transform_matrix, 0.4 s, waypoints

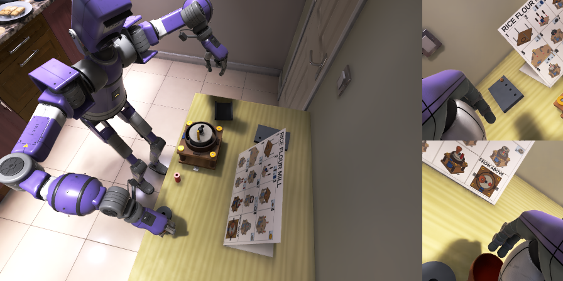R 571 -368 935, 0 0 -100, 98 18 0, 67, tips 15 6 124, 24 88 125, 6 88 125, -10 41 66. L 458 215 1164, -2 1 -100, -100 -5 1, 21, tips 15 -22 124, 15 -71 125, 6 -44 74, -10 -40 66. Base. Camera 816 -452 1786, -27 48 -83, 86 50 1
right matrix: -0.177 0.984 -0.002 0.571 0.984 0.177 -0.002 -0.368 -0.002 -0.002 -1.000 0.935; gripper: 0.067; thumb: 0.015 0.006 0.124; index: 0.024 0.088 0.125; middle: 0.006 0.088 0.125; ring: -0.010 0.041 0.066
left matrix: 0.053 -0.998 -0.015 0.458 -0.999 -0.053 0.006 0.215 -0.006 0.015 -1.000 1.164; gripper: 0.021; thumb: 0.015 -0.022 0.124; index: 0.015 -0.071 0.125; middle: 0.006 -0.044 0.074; ring: -0.010 -0.040 0.066
base: 0.000 0.000 0.000

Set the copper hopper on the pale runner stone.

right matrix: -0.175 0.985 0.007 0.571 0.985 0.175 0.003 -0.368 0.002 0.007 -1.000 0.935; gripper: 0.054; thumb: 0.015 0.013 0.124; index: 0.024 0.080 0.125; middle: 0.006 0.080 0.125; ring: -0.010 0.040 0.065
left matrix: 0.062 -0.998 -0.013 0.458 -0.998 -0.062 0.004 0.215 -0.005 0.013 -1.000 1.164; index: 0.015 -0.072 0.126; middle: 0.006 -0.044 0.073
